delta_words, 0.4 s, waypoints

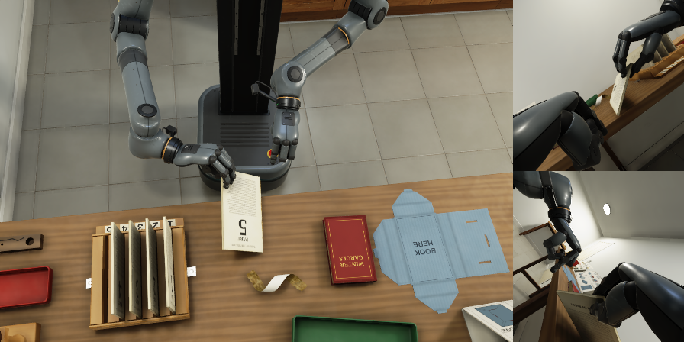R -17 1017 445, 63 63 -45, 73 -68 6, 0, tips 17 37 123, 24 54 124, 6 52 125, -13 49 121. L 108 1072 522, -8 86 -51, -3 51 86, 0, tips 23 -43 81, 23 -46 124, 6 -44 75, -13 -40 67. Base. Camera 1975, 5 91 41, 100 -5 0

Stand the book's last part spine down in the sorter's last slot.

R left 8 up 56 near 4 tipnear 3 tipleft 28t505534482i498480490m500488493r501495498 L right 0t500499499i500499500m500500500r500500500 B500500500
